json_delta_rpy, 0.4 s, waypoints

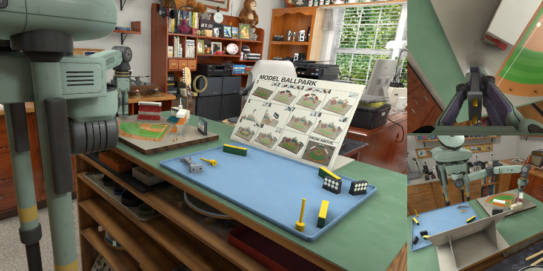R 604 532 65, 0 0 -100, -36 -93 0, 11. Base. Camera -66 -699 349, 67 69 -27, 73 -68 5

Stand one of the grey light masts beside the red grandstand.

{"arm": {"position": {"x": 0.0, "y": 0.8, "z": -8.7}, "grip": 0.05}, "base": {"forward": 0.0, "left": -0.1, "turn_left": 0.0}}
